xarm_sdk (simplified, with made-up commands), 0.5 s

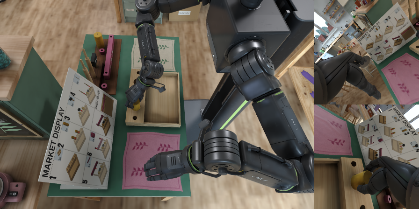R 438 123 845, 5 -9 -99, 79 61 -1, 36, tips 13 13 105, 20 60 105, 6 62 105, -8 35 48, -18 34 43. L 344 453 1085, 0 0 -100, -100 0 0, 81, tips 13 10 103, 18 -89 104, 3 -90 105, -11 -90 102, -24 -88 86. Base. Camera 397 559 1644, -6 -47 -88, -100 6 4
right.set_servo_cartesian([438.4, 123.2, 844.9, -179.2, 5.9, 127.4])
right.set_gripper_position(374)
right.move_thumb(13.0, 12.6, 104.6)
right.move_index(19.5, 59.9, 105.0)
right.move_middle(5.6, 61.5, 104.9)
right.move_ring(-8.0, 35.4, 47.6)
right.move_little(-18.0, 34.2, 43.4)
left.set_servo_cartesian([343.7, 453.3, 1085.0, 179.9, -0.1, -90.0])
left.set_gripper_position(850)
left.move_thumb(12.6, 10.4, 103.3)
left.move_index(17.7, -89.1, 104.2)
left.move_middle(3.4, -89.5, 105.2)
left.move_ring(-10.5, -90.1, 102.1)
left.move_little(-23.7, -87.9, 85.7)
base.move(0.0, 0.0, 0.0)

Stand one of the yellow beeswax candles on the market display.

right.set_servo_cartesian([438.3, 123.6, 850.7, -179.2, 5.9, 127.4])
right.set_gripper_position(410)
right.move_thumb(12.9, 11.3, 104.6)
right.move_index(19.8, 61.0, 105.1)
right.move_middle(5.3, 63.1, 104.9)
right.move_ring(-8.1, 34.7, 48.2)
right.move_little(-18.2, 33.7, 43.6)
left.set_servo_cartesian([343.6, 453.2, 1085.0, 179.9, -0.2, -90.0])
